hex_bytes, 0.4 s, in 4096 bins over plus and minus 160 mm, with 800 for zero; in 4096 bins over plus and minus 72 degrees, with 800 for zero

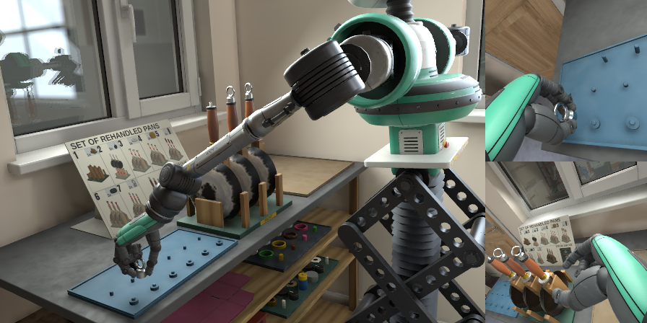R 186 107 1471, -50 47 -72, -82 0 57, 21, tips 14 22 125, 15 72 126, 6 43 74, -10 40 66, -22 39 59. L -233 425 824, 0 100 -1, 99 0 -11, 12, tips 15 -33 124, 25 -58 125, 6 -62 125, -10 -41 57, -21 -41 52. Base. Camera 490, -1 25 97, 100 6 0

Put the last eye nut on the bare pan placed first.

800800800800800800C81800800800800800800800800800800800800800800800B128C84CA8077FE850FFF80B7E27EA7F880D7FF7F580D7F38047F47F27F97F07F3800800800
